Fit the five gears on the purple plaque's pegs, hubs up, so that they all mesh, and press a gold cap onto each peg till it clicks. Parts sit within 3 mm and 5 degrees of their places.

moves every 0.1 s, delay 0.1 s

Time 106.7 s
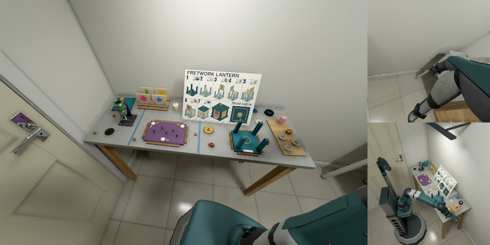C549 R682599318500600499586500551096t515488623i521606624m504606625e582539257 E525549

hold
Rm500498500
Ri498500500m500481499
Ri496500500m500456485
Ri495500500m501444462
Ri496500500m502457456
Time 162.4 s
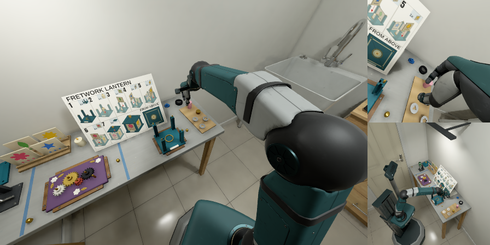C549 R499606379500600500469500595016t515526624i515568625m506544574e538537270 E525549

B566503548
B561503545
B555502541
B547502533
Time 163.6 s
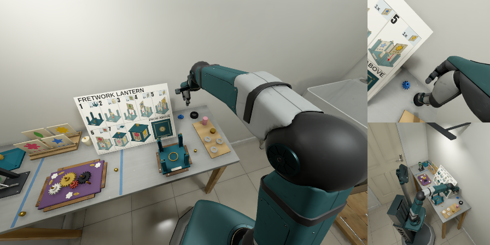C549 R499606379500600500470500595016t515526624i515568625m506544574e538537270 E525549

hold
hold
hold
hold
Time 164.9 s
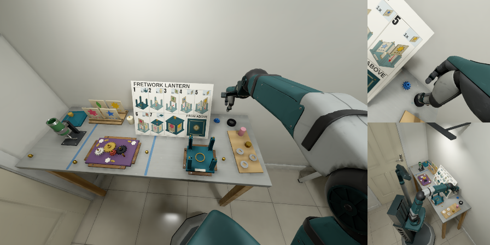C549 R557606366500600500509500600016t515526624i515568625m506544574e551537250 E548549

hold
hold
hold
hold
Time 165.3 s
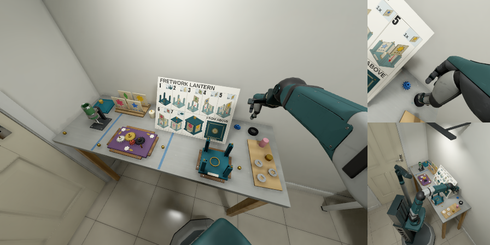C549 R577606356500600500524500597016t515526624i515568625m506544574e553537242 E556549

hold
R500501501
R502507505
R505514511
R508524517
R509532521
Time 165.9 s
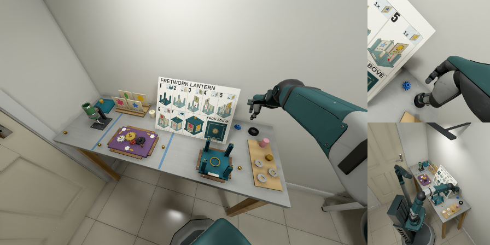C549 R577609358500600500524500597016t515526624i515568625m506544574e554538245 E556549

R507538524
R504541526
R500540524
R497536521501499500500
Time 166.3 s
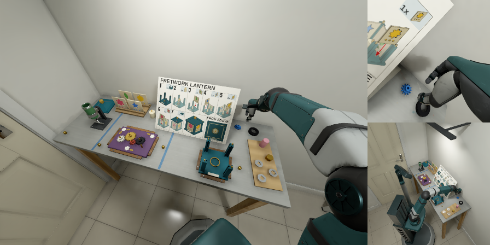C549 R580626368500600499524501597016t515525624i515568625m506544574e557547259 E556549

R496529516
R497522512501499500500
R498514508
R499508505
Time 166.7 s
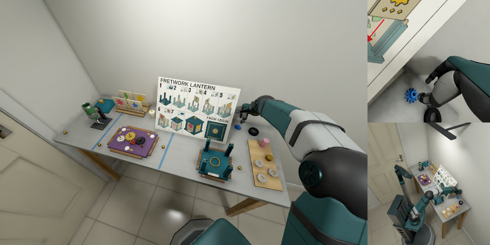C549 R579637375500600500523500597016t515525624i515568625m506544574e558552266 E556549

hold
R500502500
hold
hold
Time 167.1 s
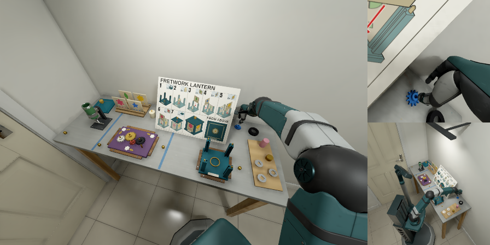C549 R579638376500600500522500597016t515525624i515568625m506544574e558553267 E556549

R500503497
R501507494
R502512493t501503500i500497500m500500499
R501514494t501502500i500498500m499500500
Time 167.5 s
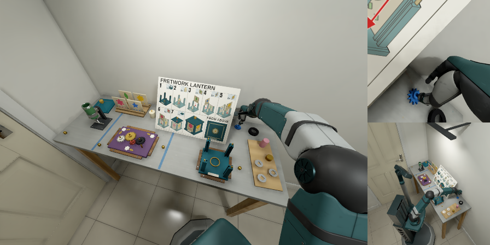C549 R579640374500600500523500597016t515526624i515568625m506544574e558553266 E556549

R501515497t501503500i500498500
R500515499t500499500i500501500m500500501
R500513500t500502500i500497500m501500500
R500509500500500500500t500498500i500501500
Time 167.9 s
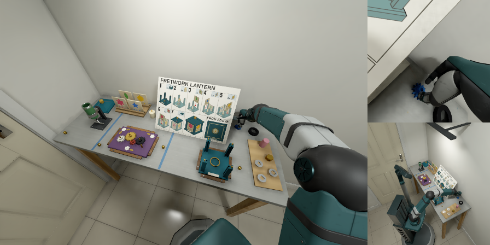C549 R579647373500600500523500597013t515528624i516567625m506544574e559554268 E556549

Rt500503499i500497499m500500499
Rt500499500i500501500m499500500
Rt500503500i500497500
Rm500500501
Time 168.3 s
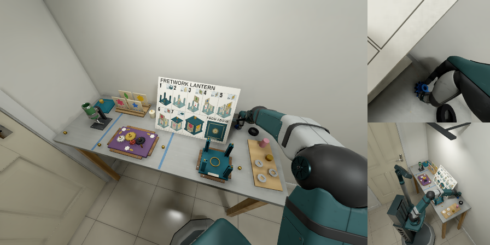C549 R579648373500600500523500597011t515528624i516566625m506544574e559555268 E556549

Rt500503501
Rt500503500i500497500
Rt500503500i500497500
Rt500504500i500497500
Rt499500500i499500500
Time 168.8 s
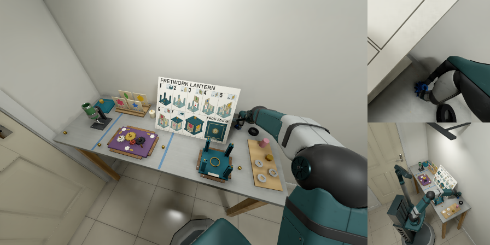C549 R579648373500600500523500597007t516531624i516562625m506544574e559555268 E556549

Rt500504499i500497499m500500499
Rt500508497i501493497m500500497
Rt501510497i502491497
Rm500500497
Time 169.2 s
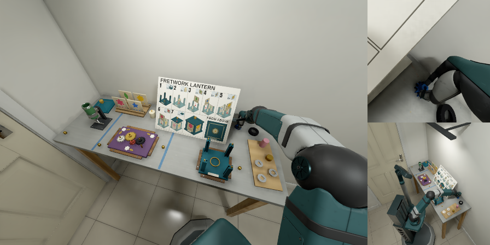C549 R579648373500600500523500597005t515533624i516561625m506544573e559555268 E556549

Ri501491498m500500497
Rm500500497
Rm500500497
hold
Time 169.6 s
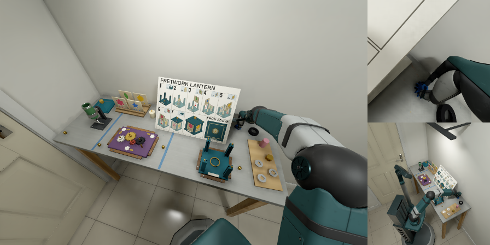C549 R579648373500600500523500597004t515533624i516561625m507544569e559555268 E556549

R500499499m500500497
R499492496
R498483492
R495475480m500500497
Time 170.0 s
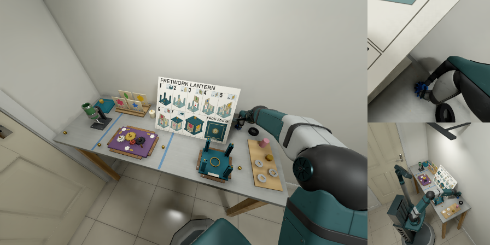C549 R579645372500600500523500597004t515533624i515561625m507544566e558552266 E556549

R492473468
R488470460499499500500
R484469458m500501498
R479469459499498500500
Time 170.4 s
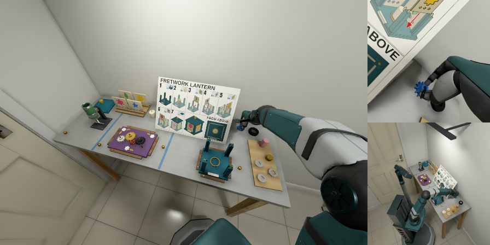C549 R575635359500600500522500598005t515533624i515561625m507544564e556544255 E556549

R474469462499497500500
R467469469499494500500
R459471477499492500500
R452476487499491500500
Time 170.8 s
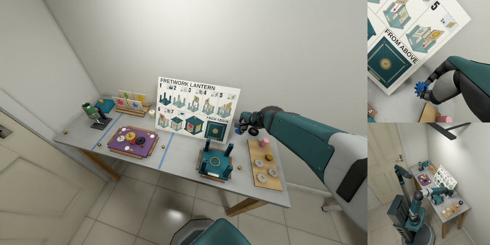C549 R564622345501600501516499599005t515533624i515561625m507545562e550535238 E556549

R447481495499490501500
R444486503499489501500
R442490508500488500500
R441495510500488500500
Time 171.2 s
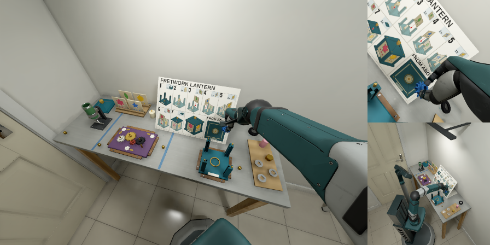C549 R544615344500600500501500600005t515533624i515561625m507545562e546533231 E556549

R441497510500488500500
R440500507500489501500
R440502504500489501500
R439504501500489501500
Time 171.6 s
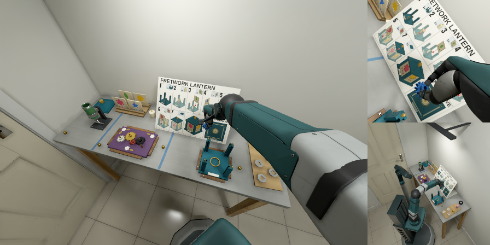C549 R518614347500600500483500599005t515533624i515561625m507545562e541534236 E556549

R440505499500488500500
R440507496500489500500
R441508493500489501500
R442509490500489501500
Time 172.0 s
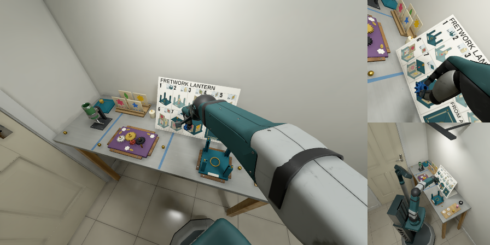C549 R498616346501600500469500595005t515533624i515561625m507545562e536536240 E556549

R442509489500489501500
R442510488500489501500
R443511488500490501500
R444511488500490501500
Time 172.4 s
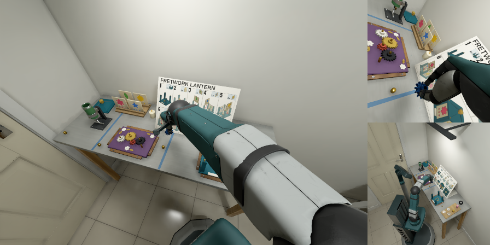C549 R475620342501600500455500589005t515533624i515561625m507545562e529538243 E556549

R444511488500490501500
R446510489500491501500
R450510490500492501500
R459509492500493501500
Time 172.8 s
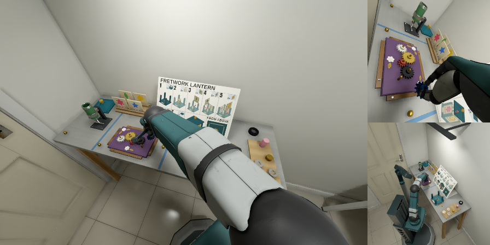C549 R454625338500600500444501583005t515533624i515561625m507545562e521543247 E556549

R468508494500495500500
R478505496500497501500
R486502497501498501500
R493501498
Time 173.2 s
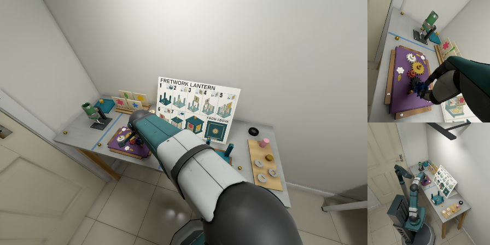C549 R442628336500600500439500579005t515533624i515561625m507545562e514547250 E556549

R497500499
hold
R500500500500500500500
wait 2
R500507500
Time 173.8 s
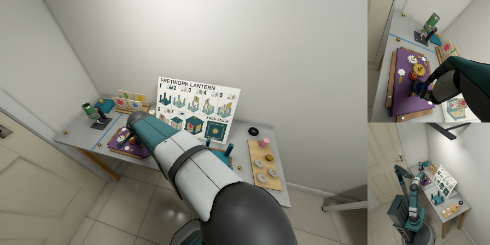C549 R441628336500600500438500578005t515533624i515561625m507545562e513547250 E556549

R500516500
R500521500
R500521500
R500515500
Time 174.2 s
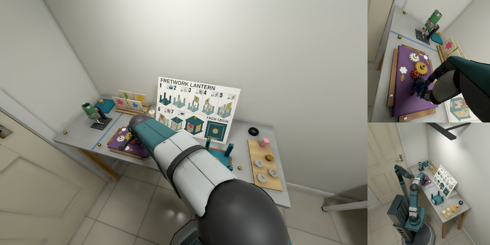C549 R440634336500600500438500578005t515533624i515561625m507545562e512549252 E556549

R500509500
R500504500
hold
hold
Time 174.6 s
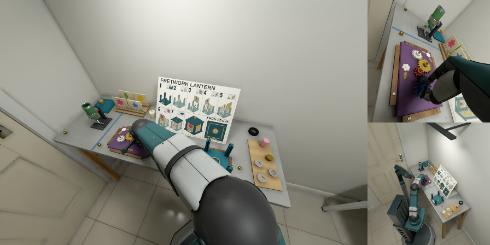C549 R440638336500600500438500578005t515533624i515561625m507545562e511550252 E556549

hold
R501501500
R501504500
R501506500499501500500
R501506500499503501500
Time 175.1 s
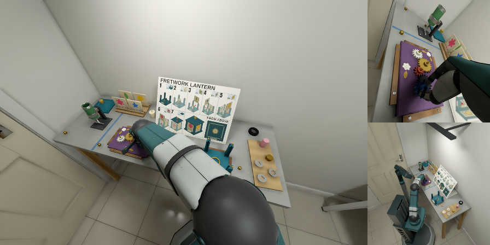C549 R441639336500600500438500579005t515533624i515561625m507545562e511550253 E556549

R501505500498504503500
R501505500498506503500
R501505500497506504500
R501506500497507504500
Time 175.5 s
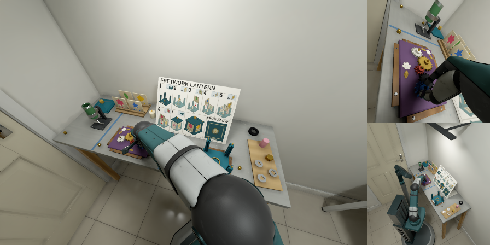C549 R441641336496600497443500582005t515533624i515561625m507545562e511550253 E556549

R501506500498505503500
R501506500
R501506499
R500506499
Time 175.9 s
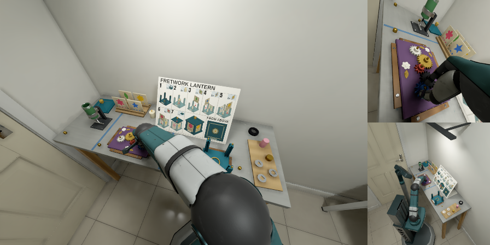C549 R441643337493600495448500586005t515533624i515561625m507545562e511551254 E556549

R500506499
hold
hold
hold
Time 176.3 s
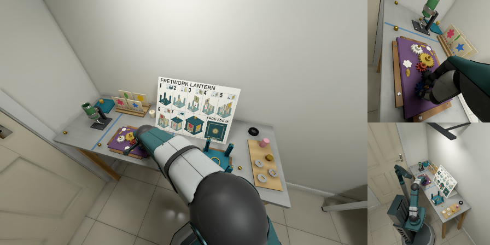C549 R441645336493600495448500585005t515533624i515561625m507545562e510552254 E556549

Rt501506498i501494498
R500499500t500502500i500498500
Rt500499500i500501500
Rt500497500i500503500
Rt500497500
hold
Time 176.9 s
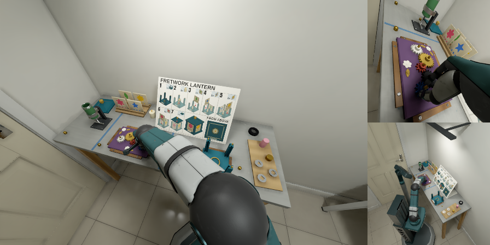C549 R441645336493600495448500585008t515532624i515563625m507545562e510551254 E556549

Ri500501500m500500502
R501494500t500498500i500501500m500497504
R501484500m500500506
R510475499500501500500t500496500i500503500m500498505
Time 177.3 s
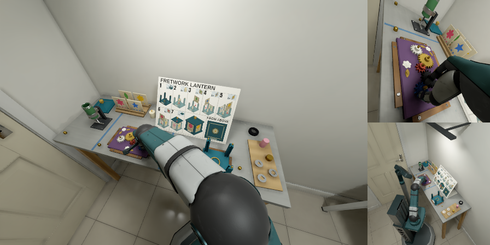C549 R441644336493600495448500585010t515529624i515565625m507543565e511551254 E556549

R525472496500503500500m499500507
R539472493500504500500
R547473491500505499500m500501505
R552475490500505498500m500500502
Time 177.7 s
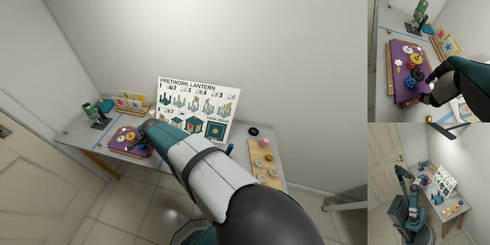C549 R454631334493600496453500588015t515526624i516568625m506543573e520542246 E556549

R554477489500505498500m500501501
R555479487500506498500
R556481487500507499500
R557483486500507498500m500500501
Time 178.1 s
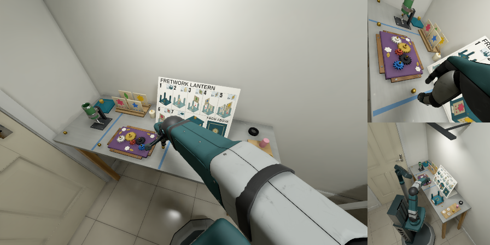C549 R476622329494600498461500592015t515526624i516568625m506544574e532534234 E556549

R557485486500507498500
R558487485500508498500
R558488485500509498500
R559489485500510498500
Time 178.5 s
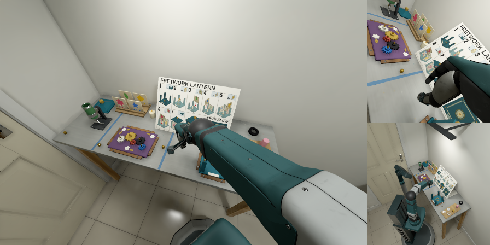C549 R499617323495600499471499596015t515526624i516568625m506543574e541531220 E556549

R559490486500510498500
R560491486500511498500
R560492486499512498500
R561495487499513498500
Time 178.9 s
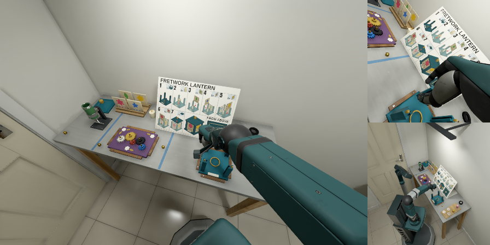C549 R518613317496600500484499599015t515526624i516568625m506543574e545530210 E556549

R562498488500513498500
R562502488500514498500
R562507489499514498500
R558518491499513498500
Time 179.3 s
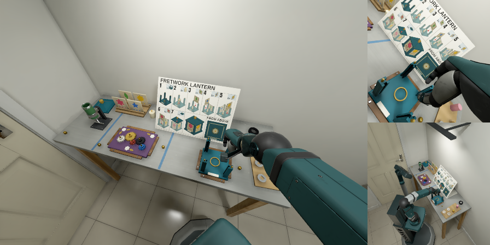C549 R542613312498600500503500600015t515526624i516568625m506543574e545530200 E556549

R551532493500512498500
R541541495500509498500
R530545496500507499500
R520541498500505499500
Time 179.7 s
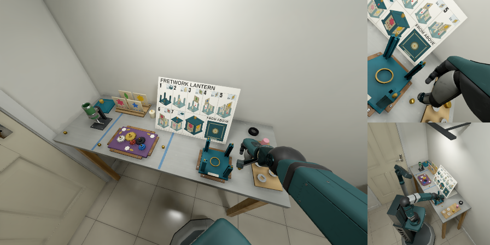C549 R559626310500600500518500598015t515526624i516568625m506543574e544530204 E556549

R513534498
R508524499500501499500
R505515499
R503508499
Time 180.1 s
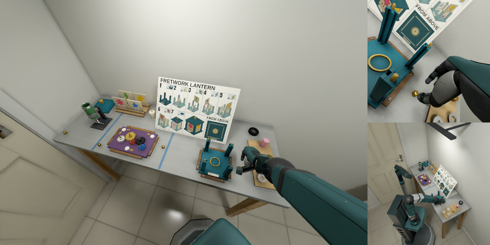C549 R563639309500600500521500598015t515526624i516568625m506543574e546530213 E556549

hold
R501501500
hold
R500500500
R500504500t500501500i500499500
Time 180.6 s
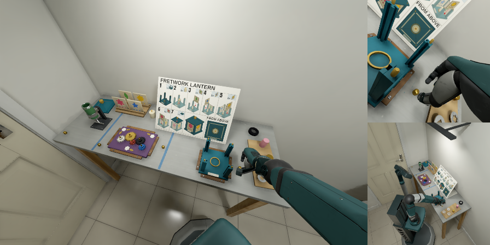C549 R564640309500600500522500598015t515526624i516568625m506543574e546530215 E556549

R500512501t500505499i500495499m500500498
R501519501t501501500i500499500m500500499
R501521501500501500500t500505499i500495499m500500499
R500518500t500499500i499500500m500500501
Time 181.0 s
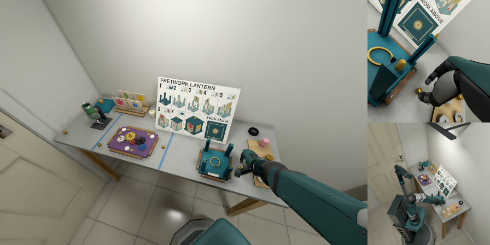C549 R564646309500600500522500598012t515528624i516566625m506543573e547530218 E556549

R500513500t500504499i500495499m500500499
R500507500500500500500t500499501i500501501m500500501
Rt500501500i500498500
Rt500499501i500502501
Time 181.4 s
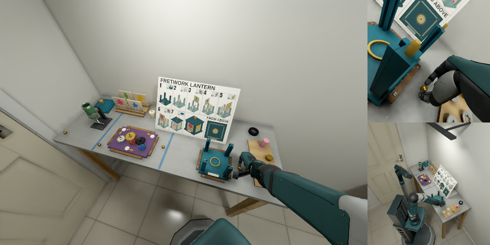C549 R564650309500600500522500597009t515530624i516564625m506543573e548531224 E556549

Rt500503499i500497499
Rt500503500i500497500
Rt500504500i500496500
Rt500502501
Rt500502501i500496501
Rt500501499i500498499
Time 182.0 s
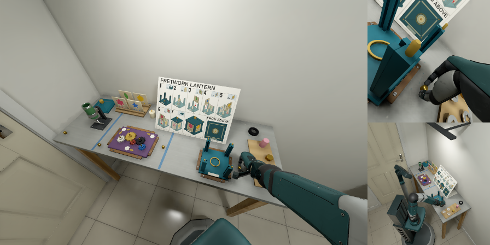C549 R564650309500600500522500598005t515532624i515561625m506543574e548531224 E556549

Rt500506498i501493498m500500498
Rt501510496i502490495m500500497
Ri502491497
Rt501511497i502490497m500500497
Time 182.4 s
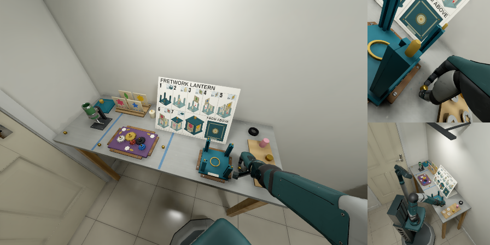C549 R564650309500600500522500598004t515533624i516559625m506544573e548531224 E556549

Rm500500497
Rm500500497
Rm500500497
R500499500
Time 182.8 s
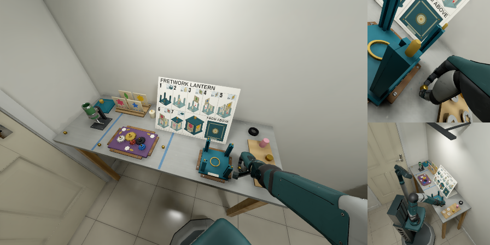C549 R564650309500600500522500598003t515534624i516559625m506544568e548531224 E556549

R500490500m500500497
R501479500
R503467500500501500500m500500497
R508460501500502500500
